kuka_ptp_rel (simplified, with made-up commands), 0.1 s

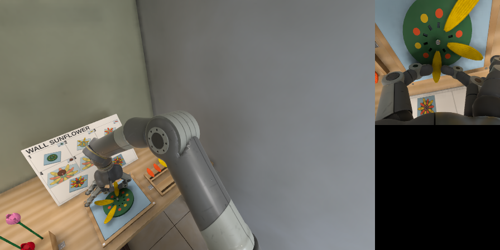R joints -26 43 27 89 -39 60 -65, 498 443 36, 2 4 -100, -32 95 3, 16, tips 0 -22 158, 30 121 160, 0 17 161, -30 120 161. Torso joints 687. Base. Camera 26 146 751, 80 -10 -60, -13 -99 0

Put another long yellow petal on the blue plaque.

GRIP(15.5)
SET_thumb({thumb_x 0.0, thumb_y -1.8, thumb_z 0.8})
SET_middle({middle_x 0.0, middle_y 1.5, middle_z 0.0})
SET_ring({ring_x 0.0, ring_y -1.3, ring_z 0.8})
